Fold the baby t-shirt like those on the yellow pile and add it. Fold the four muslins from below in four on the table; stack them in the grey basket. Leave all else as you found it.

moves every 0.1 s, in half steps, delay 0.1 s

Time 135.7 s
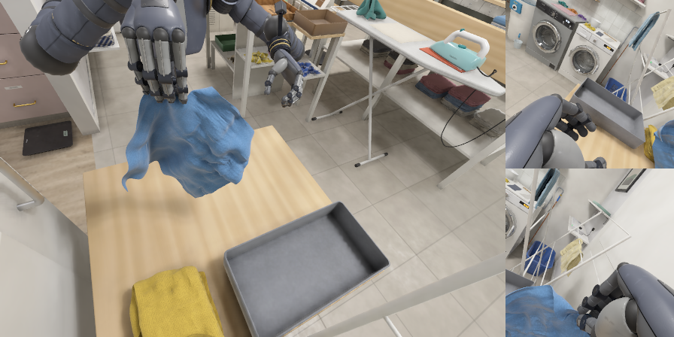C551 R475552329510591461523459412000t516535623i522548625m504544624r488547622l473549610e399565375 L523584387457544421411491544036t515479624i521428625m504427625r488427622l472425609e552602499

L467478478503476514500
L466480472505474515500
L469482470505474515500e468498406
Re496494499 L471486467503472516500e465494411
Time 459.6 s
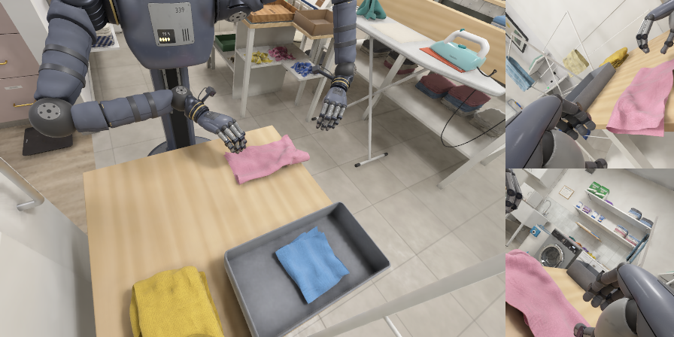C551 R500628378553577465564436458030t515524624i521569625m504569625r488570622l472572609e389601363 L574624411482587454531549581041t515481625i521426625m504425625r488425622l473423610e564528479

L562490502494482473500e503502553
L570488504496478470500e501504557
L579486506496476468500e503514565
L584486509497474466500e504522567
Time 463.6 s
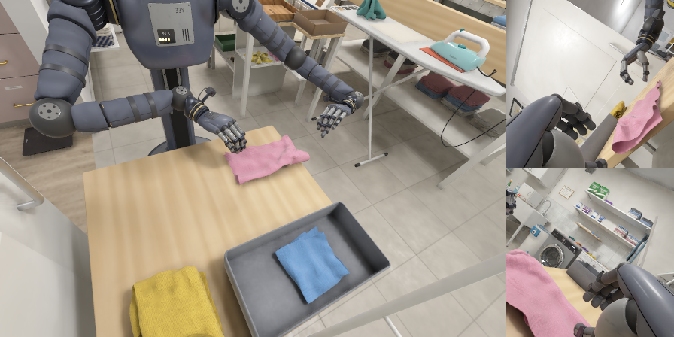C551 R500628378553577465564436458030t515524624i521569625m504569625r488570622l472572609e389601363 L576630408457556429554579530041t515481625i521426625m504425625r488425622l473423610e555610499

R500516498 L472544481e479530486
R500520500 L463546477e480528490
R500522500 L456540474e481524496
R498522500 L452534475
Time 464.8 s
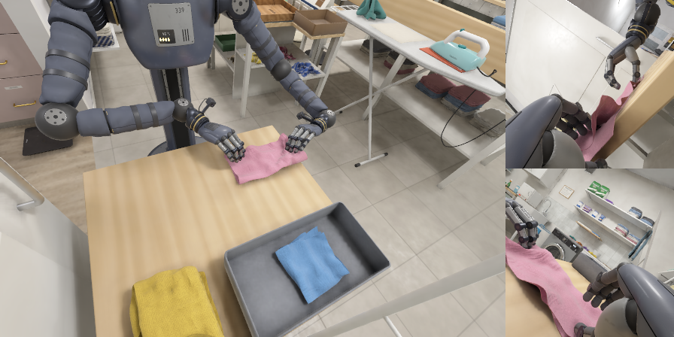C551 R500638377554576465564435458029t515525624i521569625m504569625r488570622l472572609e387607366 L550644394457556429554579530041t515481625i521426625m504425625r488425622l473423610e543624497

L500500500
hold
Lt500494500i500505500m500505500r500505500l500503500
Rt500498501 L502496502
L504494501t500495500i500505500m500505500r500505500l500503500
L502492502t500501500i500505500m500505500r500505500l500504500
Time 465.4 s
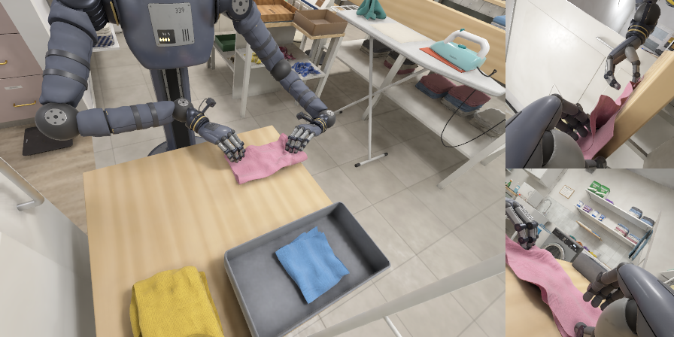C551 R500638377554576465564435458029t515525624i521569625m504569625r488570622l472572609e387607366 L550644394457556429553579530033t515477625i521430625m504429625r488429622l473425610e543624497

L502494502i500505500m500505500r500505500
Rt500497500 L504494501i500505500m500505500r500505500l500504500e507492505
L505494503i500505500m500505500r500505500l500505500
L505494503i500505500m500505500r500505500l500505500
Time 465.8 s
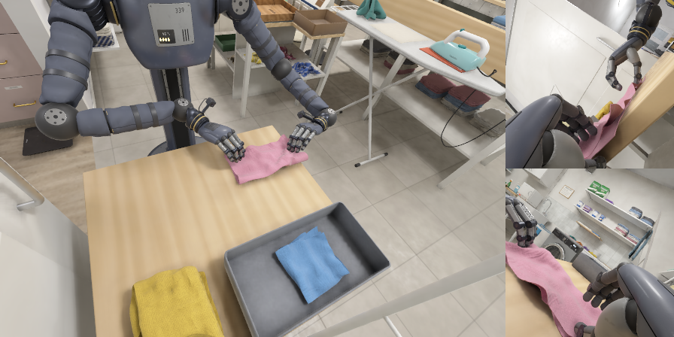C551 R500638377554576465564435458029t515525625i521569625m504569625r488570622l472572609e387607366 L551643395457556429554579530028t515478625i521435625m504435625r488435622l473430610e544623497

L502496502i500505500m500505500r500505500l500506500
L502496502i500505500m500505500r500505500l500506500
Rt499497500 L504496501i500506500m500505500r500505500l500506500
Rt499496501 Li500506500m500505500r500506500l500506500
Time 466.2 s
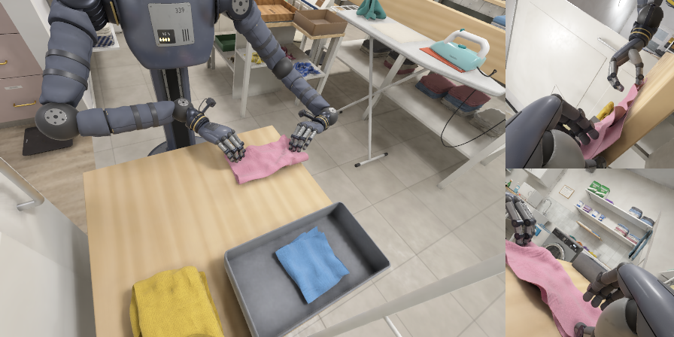C551 R500638377554576465564435458029t515525624i521569625m504569625r488570622l472572609e387607366 L552641395457556429554579530022t515478625i521442626m504441625r488441622l472437610e545623498

L504498501i500506500m500505500r500506500l500506500
L503500504i500506499m500505500r500506500l500506500
L502500502i500507499m500505500r500506500l500506500
Lm500505500l500506499
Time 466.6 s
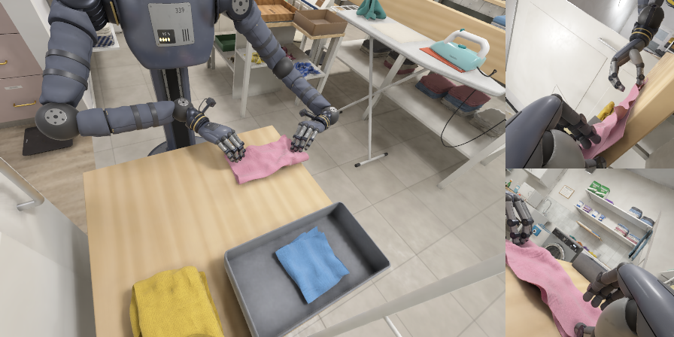C551 R500638377554576465564435458029t515525625i521569625m504569625r488570622l472572609e387607366 L552641396457556429554579530015t515478625i521449626m504447626r488448622l472445610e545622498

Lt500490499i500502499m500501499
L500500500t502473493i499510496m501505497
Rt500495500 Lt504460485i498516492m501509495
Lt505460480i497519489m501511494r500501500
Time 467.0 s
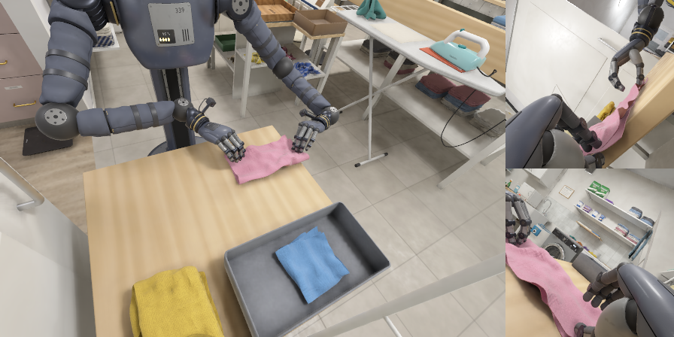C551 R500638377554576465564435458029t515525625i521569625m504569625r488570622l472572609e387607366 L553641396457556429554579530005t515473624i521455624m504451625r488452622l472450609e545622498

Lm501511495
Lt505462480m501512494
hold
Lt505461480
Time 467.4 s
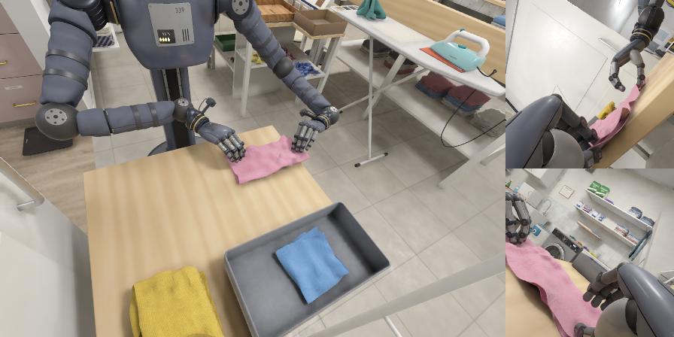C551 R500638377554576465564435458030t515524624i521569625m504569625r488570622l472572609e387607366 L553641396457556429553579530000t515466623i521453624m503453625r488453622l472450609e545622498

Lt505462480
L498500500502500498500
Rt499495501 L496492499505500493500t505462480
L493482495508502488500
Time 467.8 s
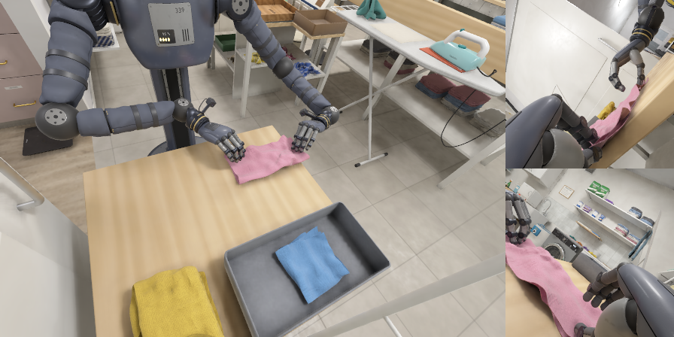C551 R500638377554576465564435458030t515525624i521569625m504569625r488570622l472572609e387607366 L553641396458557429554579530000t515465623i521453625m504452625r488453622l472450609e545622498

L491472494509502482500
L486466493512502477500m501513493
L482462491514502477500
L480458490512502477500
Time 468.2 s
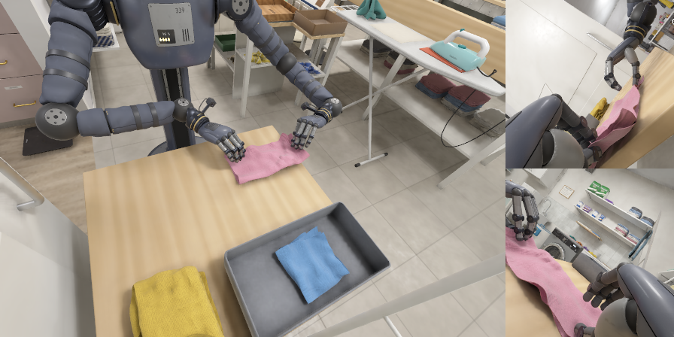C551 R500638377554576465564435458030t515524624i521569625m504569625r488570622l472572609e387607366 L551636395465566434564569535000t515464623i521453625m504452626r488453622l472450609e549617501

L477460488512500477500
L473462487512500477500e531454504
L471464486513500475500
L470468484513500475500
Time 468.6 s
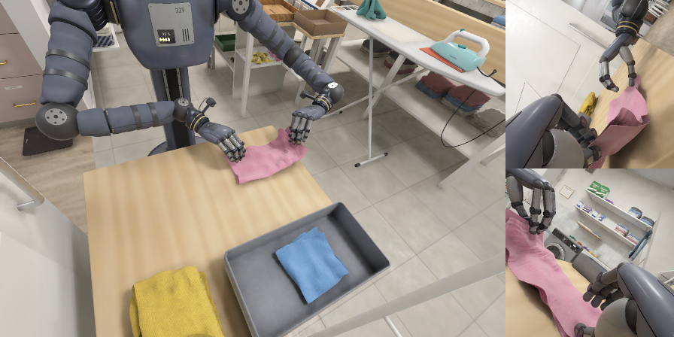C551 R500637377554576465564435458030t515524624i521569625m504569625r488570622l472572609e387607366 L546628393477577441574553540000t515464623i521452625m504451626r488453622l472450609e555609503

L470472484512500477500
Rt500495501 L470474484512500477500
L471478486514500477500
L468480484514500477500
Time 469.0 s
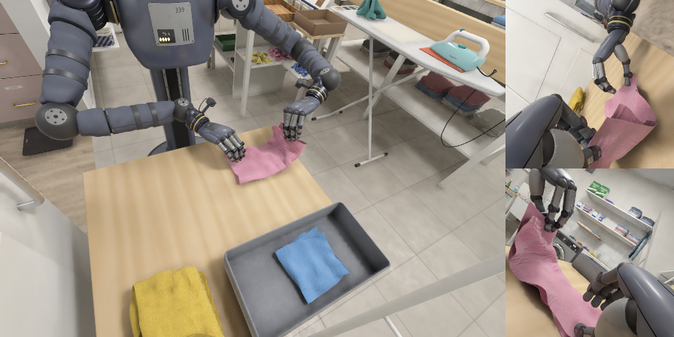C551 R500638377554576465564435458030t515524624i521569625m504569625r488570622l472572609e387607366 L540622390492586449582535545000t515463623i521452625m504451627r488453622l472450609e561601499

L466486483512500477500
L463492481512500477500
L459496480512500477500
L461498479510500480500
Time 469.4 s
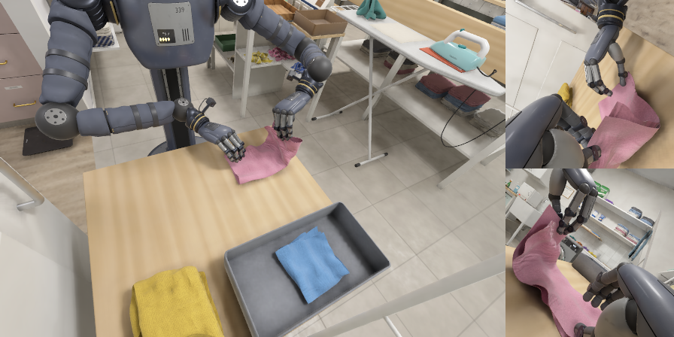C551 R500638377554576465564435458030t515525625i521569625m504569625r488570622l472572609e387607366 L534619386507590458587516547000t515463623i522452625m504451627r488453622l472450609e563598491

L468498484507500484500i496523487
R496500501 L475500489506500489500
R489492504e495492495 L477504488506500491500m501515491
R477484509 L473506487508500488500
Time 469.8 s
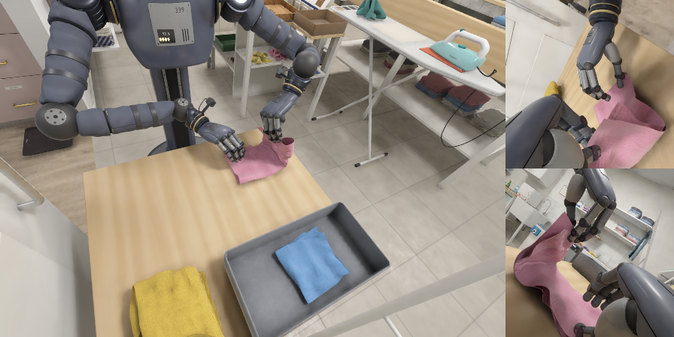C551 R500637377554576465564435458030t515524625i521569625m504569625r488570622l472572609e387606366 L527619383518591463588502548000t515463623i522452625m504450627r488453622l472450609e563599481

R464476514 L464510483509500484500
R454474516500498502500t500503499 L459514482509500482500
R448478513t500504499 L461518481509500482500
R445482511501496504500e450478494 L466520483509500484500
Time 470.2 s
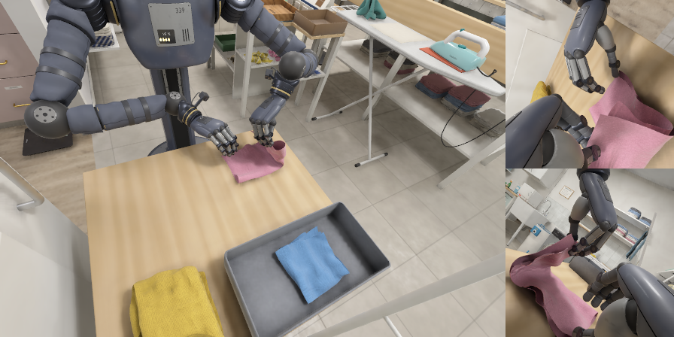C551 R493633380554577465564436458034t515521625i521569625m504569625r488570622l472572609e382604365 L521621380528591469587489548000t514463623i522452625m504450627r488453622l472450609e560601470

R444486507503496504500e446472495 L466522483509500484500
R444486503503496504500t500501500e442470498 L464524483509500484500
R443488500506494507500 L462526483509502484500
R444488495506494509500 L462530483509500484500
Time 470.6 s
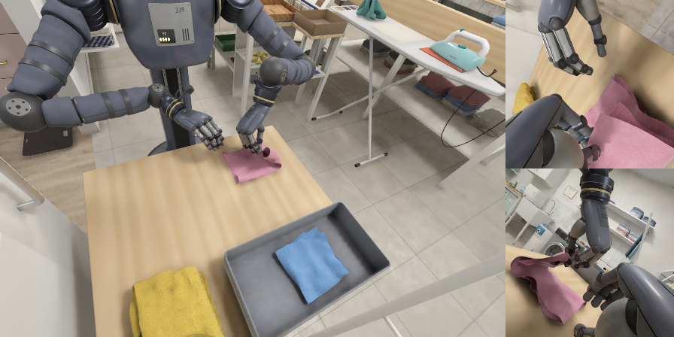C551 R481630382553578467567438459030t515524624i521569625m504569625r488570622l472572609e370599364 L514626376539589475585475547000t514462623i522451625m504450627r488453622l472450609e556602459

R445488489504496507500 L463530481507500484500
R446488485503496505500 L464530483505500487500
R447488480e431456514 L466528485506500491500
R453488479 L471526486505500493500
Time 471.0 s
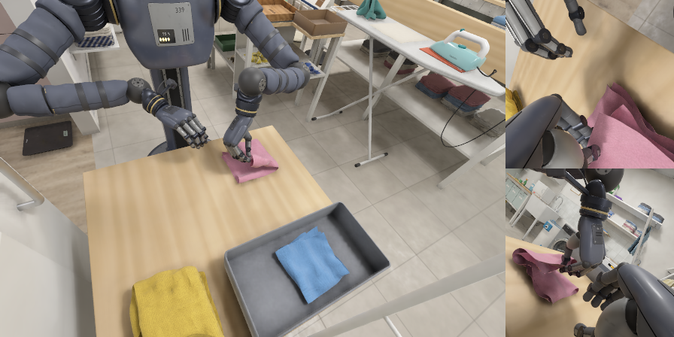C551 R469627380549582472572443460030t515524624i521569625m504569625r488570622l472572609e356591366 L506632372549585480582463545000t514462623i522451625m504450627r488453622l472450609e550604449

R464492483 L478520490
R477494488 L487514495500500498500
hold
hold
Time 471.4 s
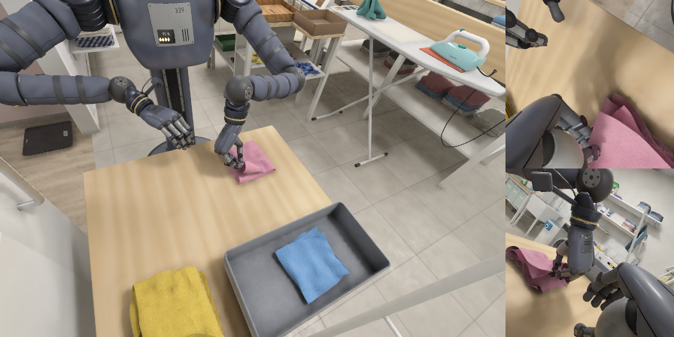C551 R461626376549582472572443460030t515524624i521569625m504569625r488570622l472572609e345585369 L501637370552583482580459544000t514462622i522451625m504450627r488453622l472450609e545606444

hold
R500500500
L500500498
L496500499
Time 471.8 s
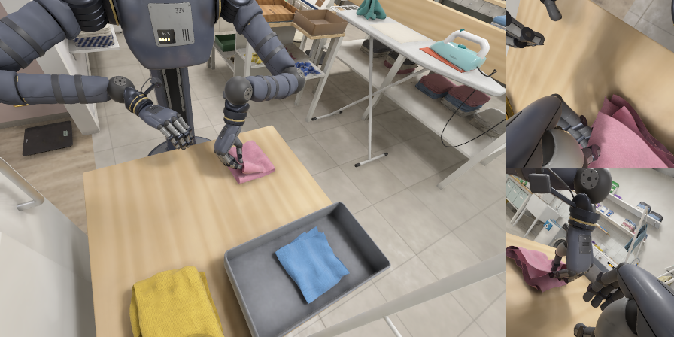C551 R460625376549582472572443460030t515524624i521569625m504569625r488570622l472572609e345585369 L501637370552583482580459544000t514462622i522451625m504450627r488453622l472450609e545606444

L493500497
L493500497
L493500497
L491500498
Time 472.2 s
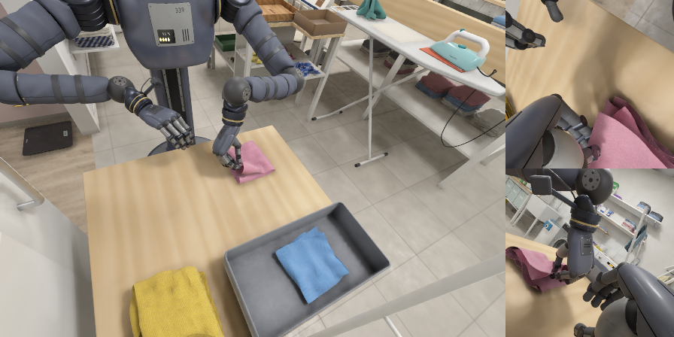C551 R460625376549582472572443460030t515524624i521569625m504569625r488570622l472572609e345585369 L500637369552583482580459544000t514462622i522451625m504450627r488453622l472450609e545606444

L493500497
hold
hold
R498500498 L496500501498500502500t506465482
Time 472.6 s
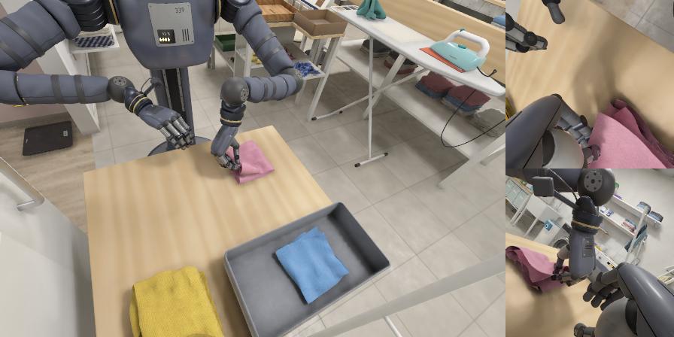C551 R460625376549582472572443460030t515524624i521569625m504569625r488570622l472572609e345585369 L499637369552583482580459544000t514462622i522451625m504450627r488453622l472450609e544606443

R495498497 L494500499499500504500t505472487i497516492m501509493r499495500l499497501
R495498495 L493500497497500507500t502494497i499494500m500494497r500490500l498487502
R495498495 L493498495497500507500t501512502i500482501m500483499r499480501l500481501
R495498495 L493498497497500505500t501517502i500480500m501485499r500479501l502481499
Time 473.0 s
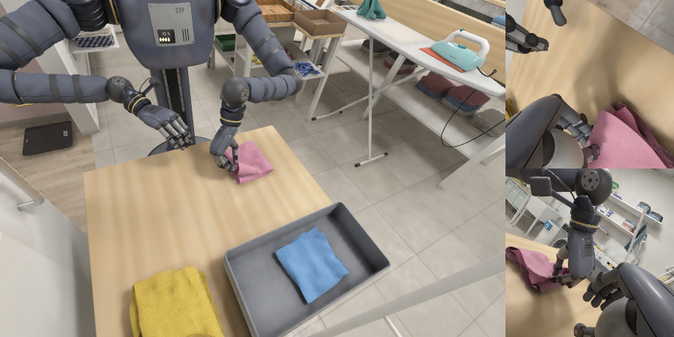C551 R460625375549582472572443460030t515524624i521569625m504569625r488570622l472572609e344584370 L498637368549585481582463545000t514460622i522446626m503445626r487446622l470442610e544607443

R493498495 L493500497497500505500t500518503i499483500m501485500r500487499
R493498497 L493500497497500507500t500508501i499492500m500493500r501494499l501494499
R495498497 L493498497497500507500i499498500
R495498495 L493498497495500505500
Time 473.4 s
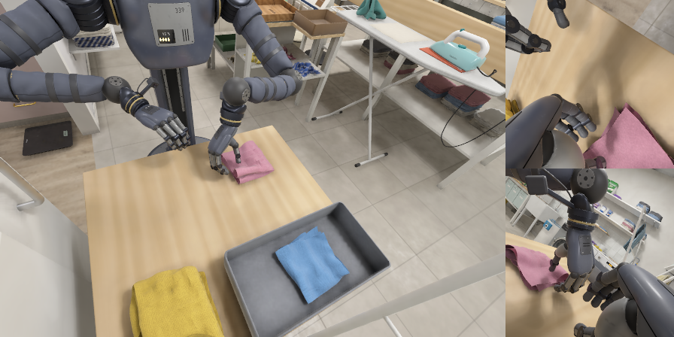C551 R458625374549582472572443460030t515524624i521569625m504569625r488570622l472572609e342583371 L496637367545587479583467545035t515478625i521428626m504429625r488429622l473427609e544608444

R495498495 L493500497495500505500
R495498495 L493500495497500507500
R495498497 L493498495497500507500
R495500497 L493498497497500505500
